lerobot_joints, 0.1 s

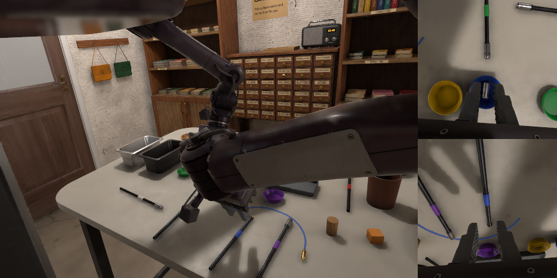R joints 16 31 -96 103 37 -65 56, 289 -32 65, 46 4 -89, -9 100 0, 24. L joints 66 13 -115 46 -72 20 130, 421 165 68, -45 -4 -89, -9 100 0, 17. Torso joints 930. Base. Camera -80 -321 422, 67 65 -36, 66 -74 -9
{"right_j1.pos": 16.2, "right_j2.pos": 31.4, "right_j3.pos": -95.7, "right_j4.pos": 102.7, "right_j5.pos": 36.7, "right_j6.pos": -65.3, "right_j7.pos": 55.5, "right_grip.pos": 22, "left_j1.pos": 65.7, "left_j2.pos": 13.4, "left_j3.pos": -114.6, "left_j4.pos": 46.3, "left_j5.pos": -72.2, "left_j6.pos": 19.8, "left_j7.pos": 129.9, "left_grip.pos": 16, "t1.pos": 930.5, "forward.pos": 0.0, "left.pos": 0.0, "turn_left.pos": 0.0}

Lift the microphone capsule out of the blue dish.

{"right_j1.pos": 16.5, "right_j2.pos": 29.9, "right_j3.pos": -98.0, "right_j4.pos": 98.1, "right_j5.pos": 37.4, "right_j6.pos": -62.0, "right_j7.pos": 57.7, "right_grip.pos": 22, "left_j1.pos": 62.5, "left_j2.pos": 6.9, "left_j3.pos": -118.5, "left_j4.pos": 33.7, "left_j5.pos": -71.9, "left_j6.pos": 25.7, "left_j7.pos": 125.5, "left_grip.pos": 16, "t1.pos": 929.9, "forward.pos": -0.2, "left.pos": -0.1, "turn_left.pos": 0.0}
